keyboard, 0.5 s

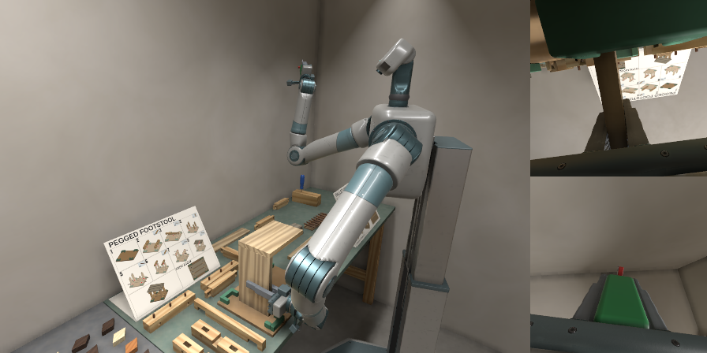R 213 -62 1790, 3 -37 93, 7 -93 -37, 42. L -41 709 938, -80 -1 60, -60 -1 -80, 18. Base. Camera 823, 0 31 95, 100 -1 0

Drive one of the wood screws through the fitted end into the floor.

R> a79 r57 s75 i11 q6 l1 x10 L> x18
